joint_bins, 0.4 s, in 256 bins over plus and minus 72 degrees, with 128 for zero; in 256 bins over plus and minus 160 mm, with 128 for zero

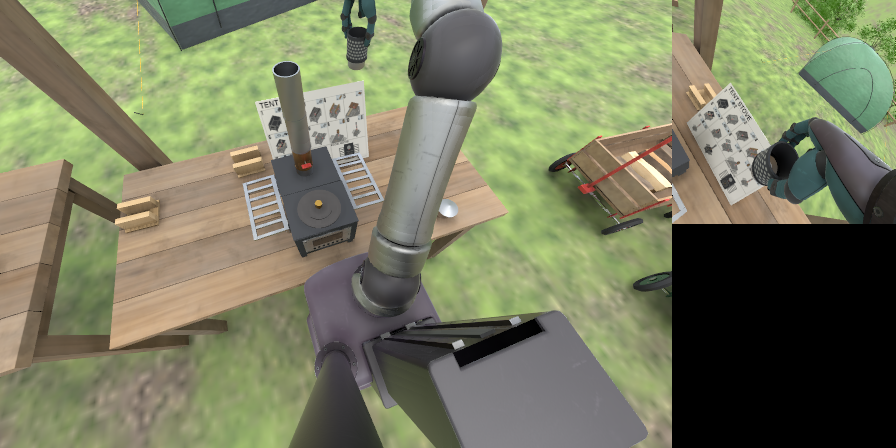R joints 29 35 13 48 19 72 -47, 660 -152 481, 0 0 -100, 90 43 0, 50, tips 15 14 124, 24 79 125, 6 80 125, -10 43 56, -22 42 51. Torso joints 597. Base. Camera 1 133 802, 41 -14 -90, -32 -95 0

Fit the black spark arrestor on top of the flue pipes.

125 116 134 130 130 142 124 94 128 128 128 128 128 128 128 128 128 128 128 128 128 128 128 128 128 128 128
